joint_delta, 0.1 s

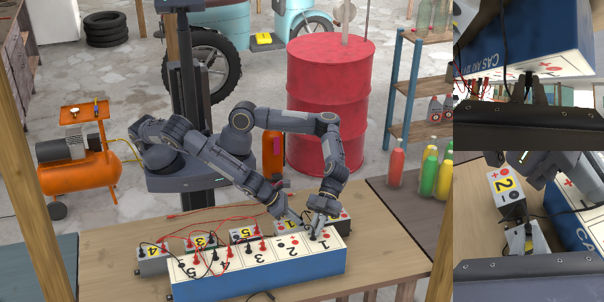R joints -26 73 16 72 -5 13 -42, 521 274 106, 22 67 -71, 95 -30 0, 11. L joints 63 75 80 80 -58 42 -44, 638 290 142, 58 -57 -58, 70 71 1, 11. Torso joints 549. Base. Camera 1856 -227 1282, -83 16 -53, 22 97 -5

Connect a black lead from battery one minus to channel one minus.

R496520489488499515503489 L496515496491475517507489 T502 B500500500
